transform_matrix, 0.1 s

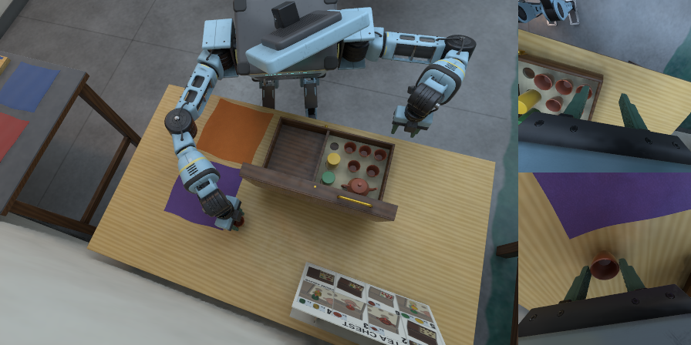R 683 -198 39, 7 19 -98, -95 32 -1, 52. L 393 404 146, 1 0 -100, 26 97 0, 55. Base. Camera 941 21 1222, -35 -11 -93, -1 99 -11
right matrix: -0.310 -0.948 0.070 0.683 -0.930 0.317 0.187 -0.198 -0.199 -0.008 -0.980 0.039; gripper: 0.052
left matrix: -0.965 0.261 0.010 0.393 0.261 0.965 -0.002 0.404 -0.010 0.001 -1.000 0.146; gripper: 0.055
base: 0.000 0.000 0.000

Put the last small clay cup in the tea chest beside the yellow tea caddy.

right matrix: -0.309 -0.948 0.070 0.683 -0.930 0.317 0.186 -0.198 -0.198 -0.007 -0.980 0.039; gripper: 0.049
left matrix: -0.965 0.261 0.010 0.393 0.261 0.965 -0.002 0.404 -0.010 0.001 -1.000 0.145
